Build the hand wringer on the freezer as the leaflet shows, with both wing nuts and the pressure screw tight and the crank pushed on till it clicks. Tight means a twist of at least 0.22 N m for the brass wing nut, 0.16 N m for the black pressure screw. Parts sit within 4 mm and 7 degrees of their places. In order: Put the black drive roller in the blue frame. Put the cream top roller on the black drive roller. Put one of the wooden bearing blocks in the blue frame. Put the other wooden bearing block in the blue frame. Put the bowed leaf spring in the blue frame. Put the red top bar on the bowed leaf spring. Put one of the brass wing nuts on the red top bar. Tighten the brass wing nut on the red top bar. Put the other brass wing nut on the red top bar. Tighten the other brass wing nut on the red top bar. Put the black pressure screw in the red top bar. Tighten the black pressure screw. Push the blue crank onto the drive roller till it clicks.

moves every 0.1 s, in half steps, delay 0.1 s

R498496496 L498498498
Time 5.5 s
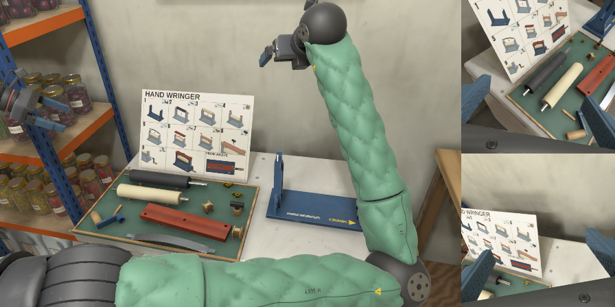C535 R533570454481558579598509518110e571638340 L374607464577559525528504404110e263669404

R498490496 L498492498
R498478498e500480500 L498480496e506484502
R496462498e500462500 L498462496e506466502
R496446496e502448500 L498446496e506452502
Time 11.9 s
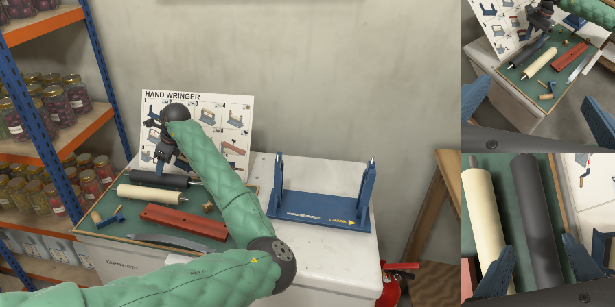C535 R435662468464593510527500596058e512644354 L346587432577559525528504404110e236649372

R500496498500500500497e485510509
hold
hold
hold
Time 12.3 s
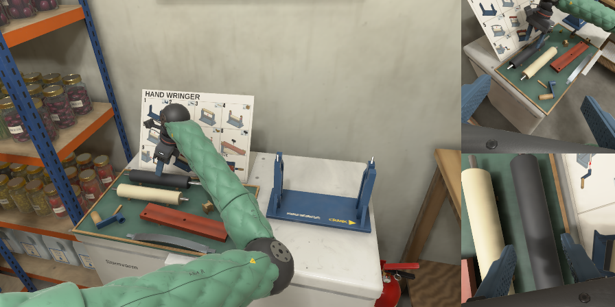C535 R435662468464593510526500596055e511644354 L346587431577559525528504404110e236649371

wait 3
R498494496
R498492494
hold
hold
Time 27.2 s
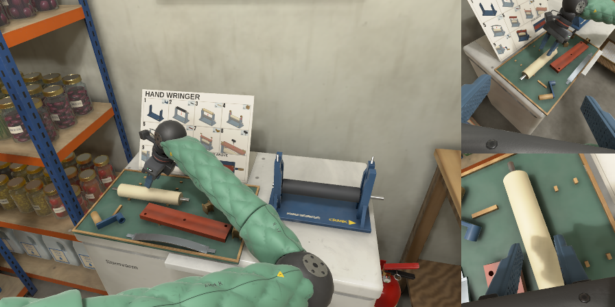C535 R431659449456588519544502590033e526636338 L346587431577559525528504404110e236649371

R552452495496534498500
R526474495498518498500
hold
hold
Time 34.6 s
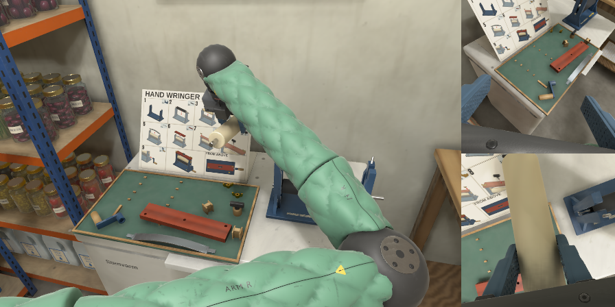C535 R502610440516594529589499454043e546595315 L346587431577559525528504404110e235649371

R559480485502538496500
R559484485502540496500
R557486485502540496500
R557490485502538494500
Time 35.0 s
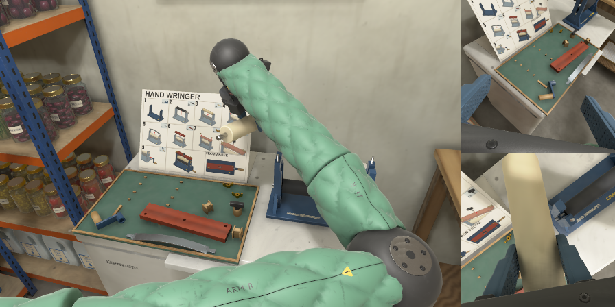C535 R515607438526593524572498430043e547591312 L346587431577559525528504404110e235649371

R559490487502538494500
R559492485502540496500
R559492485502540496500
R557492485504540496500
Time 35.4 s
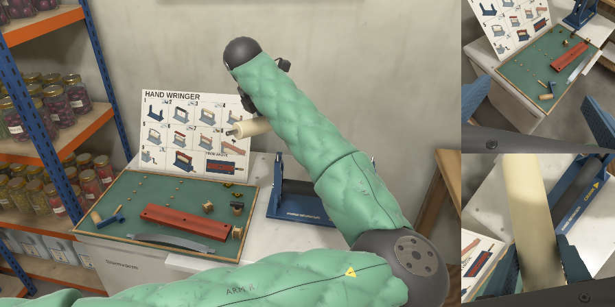C535 R527607436535592517549497413043e548590311 L346587431577559525528504404110e235649371

R555492485504538494500
R555492483502540494500
R557494483502540496500
R557500485502540496500
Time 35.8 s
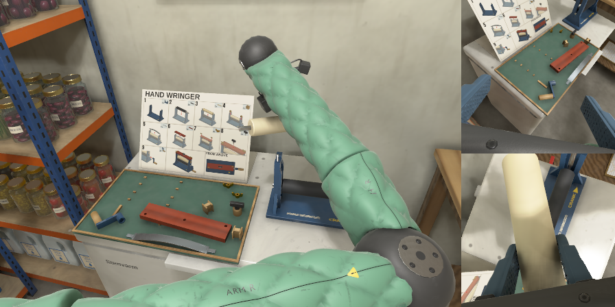C535 R540607433541591507522498402043e548589310 L346587431577559525528504404110e235649371

R557510485502538494500
R553524485502538492500
R555538483502538492500
R551554485500536492500
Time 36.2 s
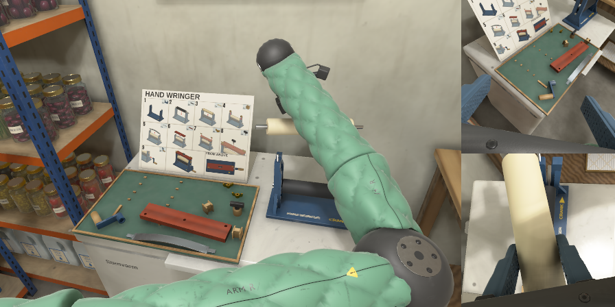C535 R550610431545589498497499400043e548590310 L346587431577559525528504404110e235649371

R545566484498532492500
R529560489498522494500
R514544493500512496500
R502520496
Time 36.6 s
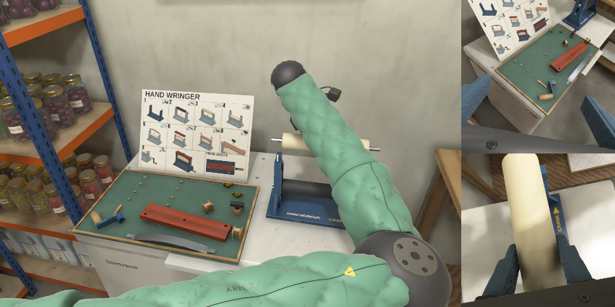C535 R560624429548587487475499403043e548592310 L346587431576559525528504404110e235649371

hold
hold
R496492496
R498496496
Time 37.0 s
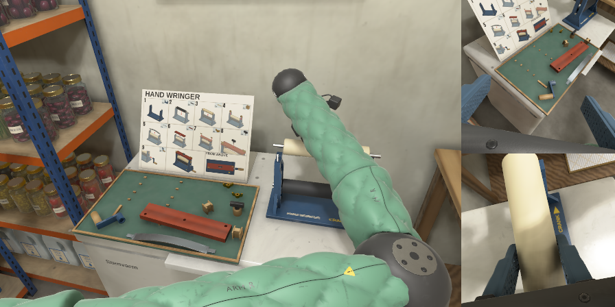C535 R561627429548587487473500404043e548592310 L346587431577559525528504404110e235649371

R498510494
R498526492500500498500
R498532492
R498526494
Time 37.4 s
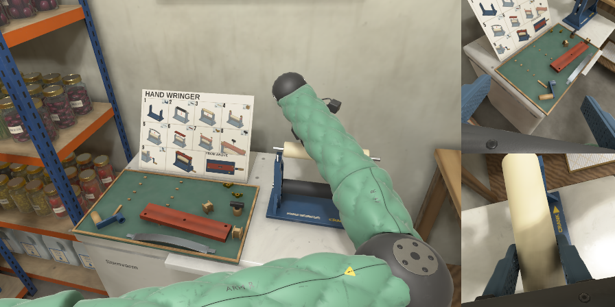C535 R561631428548587486473500404043e548591309 L346587431577559525528504404110e235649371

R496522496
R496522496
R496530498
R498542496
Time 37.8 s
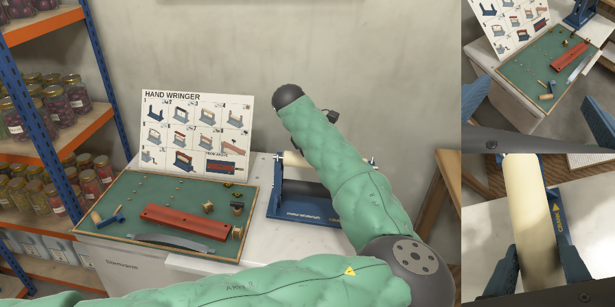C535 R561637428548587487473500404043e548592309 L346587431577559525528504404110e235649371

R498550496
R498546496
R498534496
R498524496500500500513
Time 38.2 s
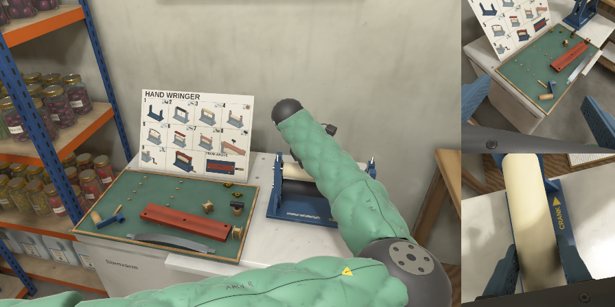C535 R561648428548586486473500404043e548594309 L346587431576559525528504404110e235649371

R498510496
hold
hold
hold
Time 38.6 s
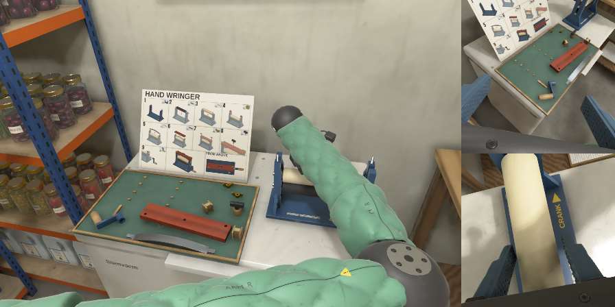C535 R561652428548586486473500404056e548595309 L346587431577559525528504404110e235649371

hold
hold
hold
R498472496
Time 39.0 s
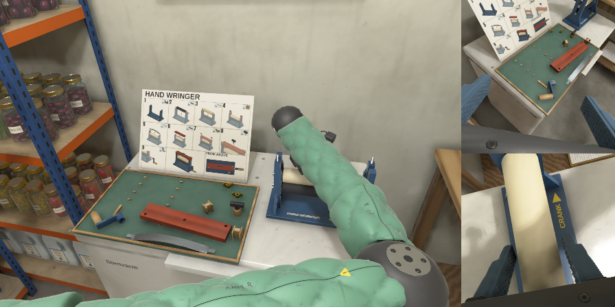C535 R561652428548587486473500404056e548595309 L346587431577559525528504404110e235649371

R496448496
R494422496500498500500
R488410493500492502497
R473412489498482506500
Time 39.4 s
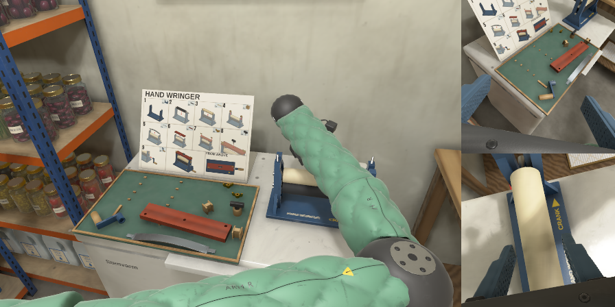C535 R560639428548587487475499403053e548591308 L346587431577559525528504404110e235649371

R457426484495470510500
R449444479493466512500
R447454479493464512500
R445460479493464514500
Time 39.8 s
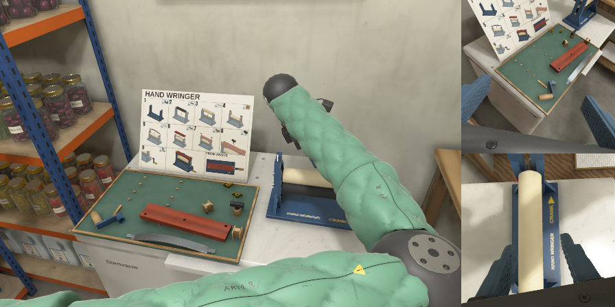C535 R550627424544590494498494400053e550582303 L346587431577559525528504404110e235649371

R445460479493464514497
R445466479493464514500
R443470479493462514500
R445478479493464512500
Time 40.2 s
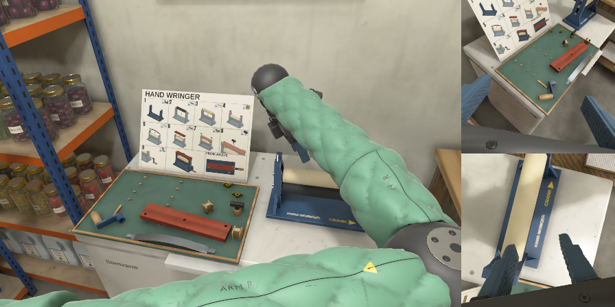C535 R539620421536593500526490404050e550573297 L346587431577559525528504404110e235649371

R445486477493464512500
R443498477493464514500
R445506477493464514497
R445520479493464514500
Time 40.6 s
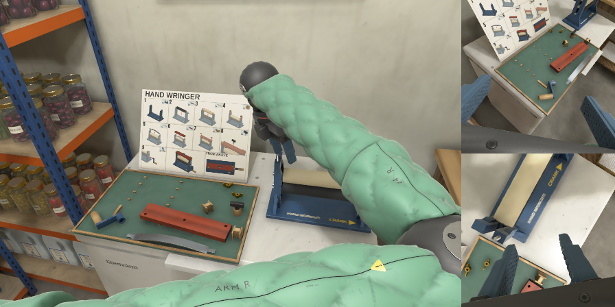C535 R528620417527596504550489414047e550566293 L346587431577559525528504404110e235649371

R443534479493464514500
R445548477493464514500
R443560477493462514497
R443568477493462514500
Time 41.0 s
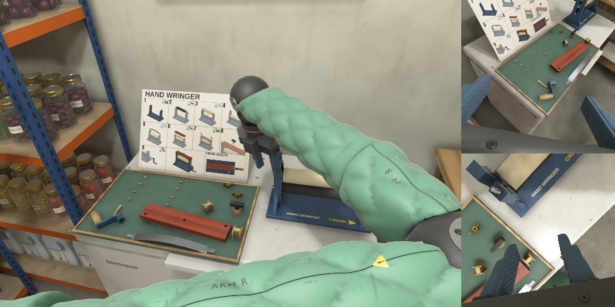C535 R518628413519598505569490428044e550564291 L346587431577559525528504404110e235649371

R443572477493464512500
R443572475493464512500
R445572477493464514500
R447568477493466514500
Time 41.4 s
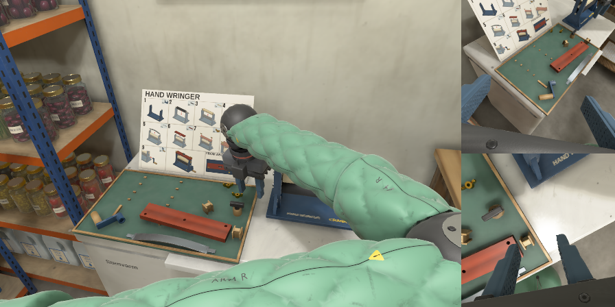C535 R506644409509600503586494450044e550564292 L346587431577559525528504404110e235649371

R453560480495470512497
R463546482498476508497
R473532487498482506500
R484516491
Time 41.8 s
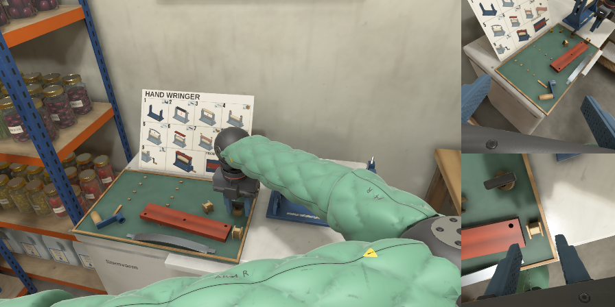C535 R497657405501600501595500469041e550569295 L346587431577559525528504404110e235649371

hold
R498496498500500500500
hold
R498496498
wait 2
R498498494506500498500
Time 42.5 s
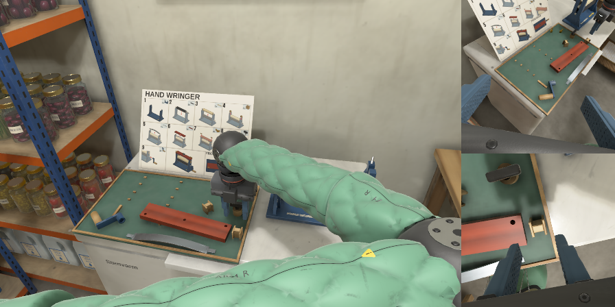C535 R497657405500600500595500470041e550569295 L346587431577559525528504404110e235649371

R496498492514502495500
R495498488522502493500
R493496486526502491500
R493498484531504490500
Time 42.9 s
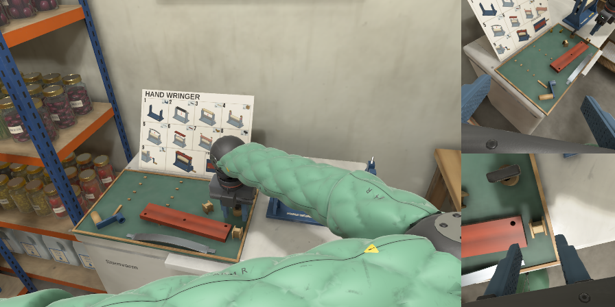C535 R496658404503600509595500469041e550564292 L346587431577559525528504404110e235649371

R493500484533504490500
R495504486533504490500
R497510490531504490500
R498526500522502493500
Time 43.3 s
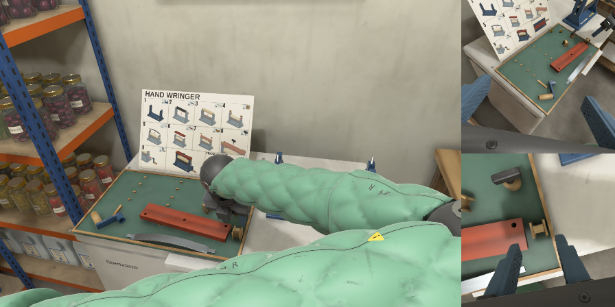C535 R495659401512594533594500466041e548552285 L346587431577559525528504404110e235649371

R503540510512500497500
R505548518
R507544518
R505536514
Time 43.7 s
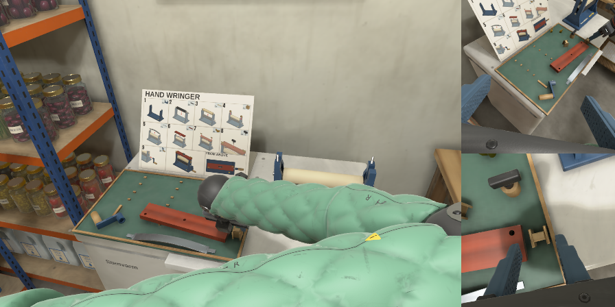C535 R496666403514591540594500466041e549557288 L346587431576559525528504404110e236649371

R501528510
R500514506
hold
hold
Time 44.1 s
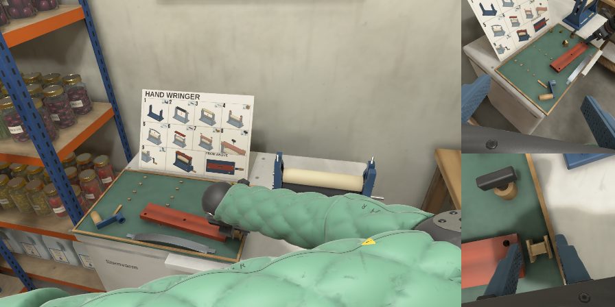C535 R497673406514591540594500466041e550563291 L346587431577559525528504404110e235649371

R498496496500500500460
hold
hold
hold
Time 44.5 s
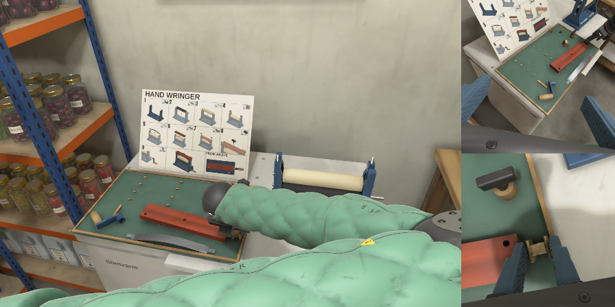C535 R497673406514591539594500466024e550563291 L346587431577559525528504404110e235649371

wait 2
R498476498
R502454500
R516430501
R534422504
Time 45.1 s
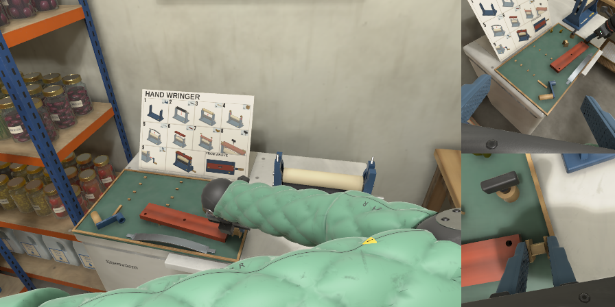C535 R497668406514591540594500466024e549558288 L346587431577559525528504404110e235649371

R554420507
R572422510500498500500
R578426510
R579428512498498500500
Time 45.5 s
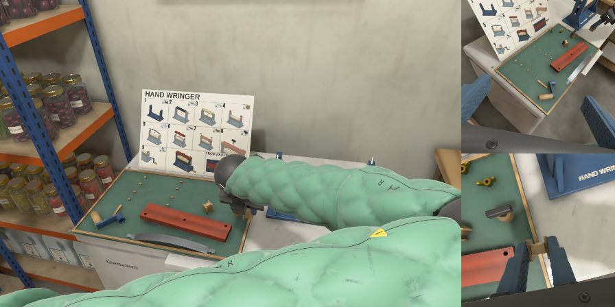C535 R509652408514591539594500467024e546545281 L346587431577559525528504404110e235649371

R583426512e493476478
R581426512500498498500
R584428510500498498500
R584434510
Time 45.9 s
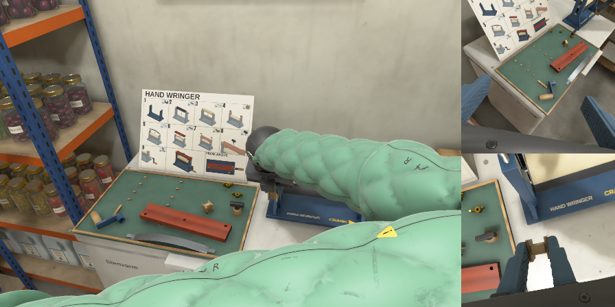C535 R525639411513591539595500468024e544539276 L346587431577559525528504404110e235649371

R587440513500498500500
R593446515500496500500
R597458513
R599464515498498498500
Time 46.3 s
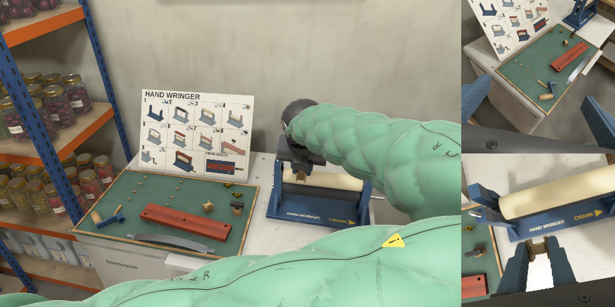C535 R545627414512591539595500470024e543537272 L346587431577559525528504404110e235649371

R603472515498498498500
R603480515
R603488513500498500500
R601490513e518558533
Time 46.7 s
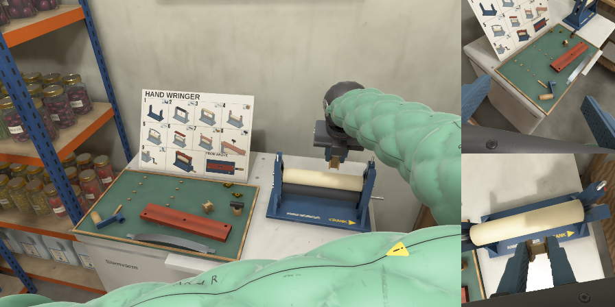C535 R565622417512592538596499471024e545540274 L346587431577559525528504404110e235649371

R597492513500498498500e518560537
R587496513500498498500
R560508507
R530518502
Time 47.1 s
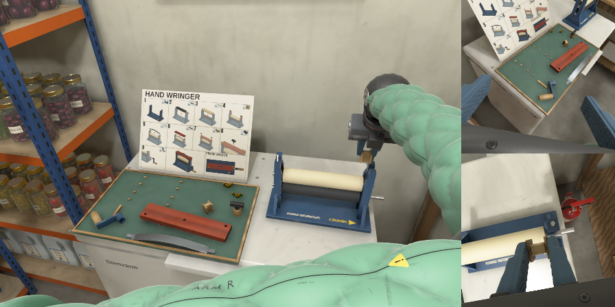C535 R587622421511592538596500473024e548550279 L346587431576559525528504404110e235649371

R508514498
hold
hold
hold
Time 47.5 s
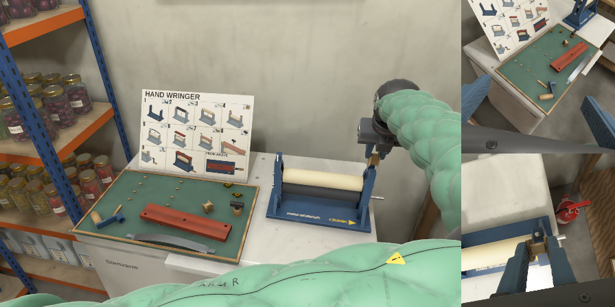C535 R589625421512592538596499473024e548550279 L346587431577559525528504404110e235649371

R500512498
R500526496502498498500
R498530496
R498522496
